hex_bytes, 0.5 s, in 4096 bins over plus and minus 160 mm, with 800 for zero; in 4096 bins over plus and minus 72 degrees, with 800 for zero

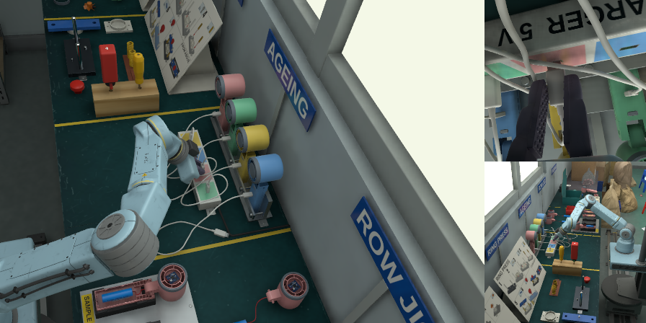R 37 972 766, 61 76 21, -31 -1 95, 15. Base. Camera 1033, 13 77 63, 99 -16 0

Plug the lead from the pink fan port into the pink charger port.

86D804879800800800FFF800800800
